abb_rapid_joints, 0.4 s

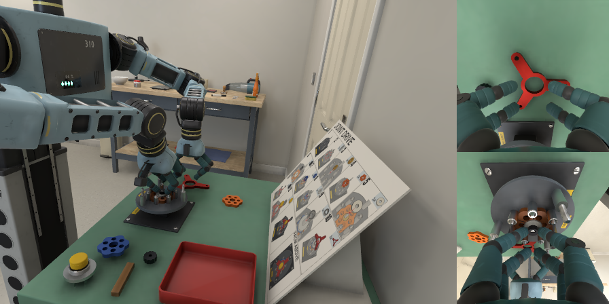R joints 77 45 -97 121 -98 54 70, 366 -21 78, -3 47 -88, -100 -6 0, 13, tips 19 -14 131, 19 15 131, -19 9 130, -19 -10 129. L joints 61 46 -84 118 -115 86 75, 375 134 29, 0 0 -100, 100 5 0, 39, tips 18 27 112, 19 -27 112, -19 -27 112, -19 28 112. Torso joints 735. Base. Camera 647 -584 403, -20 92 -34, 97 24 9
T_ROB_R: MoveAbsJ [76.9,45.0,-97.3,120.5,-97.6,54.0,70.5], vmax, fine, tool0;
T_ROB_R: g_MoveTo 12.8;
T_ROB_R: Set_thumb [18.7,-14.1,131.4];
T_ROB_R: Set_index [18.6,14.9,131.2];
T_ROB_R: Set_middle [-18.6,9.2,129.5];
T_ROB_R: Set_ring [-18.6,-9.8,129.4];
T_ROB_L: MoveAbsJ [61.0,45.9,-84.2,118.2,-114.9,86.2,75.3], vmax, fine, tool0;
T_ROB_L: g_MoveTo 38.6;
T_ROB_L: Set_thumb [18.5,27.3,111.9];
T_ROB_L: Set_index [18.6,-27.5,111.8];
T_ROB_L: Set_middle [-18.6,-27.3,111.9];
T_ROB_L: Set_ring [-18.6,27.6,111.8];
Set_torso [734.8];
Set_base [0.0,0.0,0.0];

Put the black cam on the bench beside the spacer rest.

T_ROB_R: MoveAbsJ [77.4,45.2,-96.8,120.9,-97.0,54.5,70.7], vmax, fine, tool0;
T_ROB_R: g_MoveTo 0.0;
T_ROB_R: Set_thumb [18.8,-9.7,130.2];
T_ROB_R: Set_index [18.6,9.6,129.0];
T_ROB_R: Set_middle [-18.6,8.9,129.6];
T_ROB_R: Set_ring [-18.6,-9.5,129.4];
T_ROB_L: g_MoveTo 38.2;
T_ROB_L: Set_thumb [18.5,26.9,111.3];
T_ROB_L: Set_index [18.6,-27.6,112.0];
T_ROB_L: Set_middle [-18.6,-27.8,111.8];
T_ROB_L: Set_ring [-18.6,28.0,111.5];
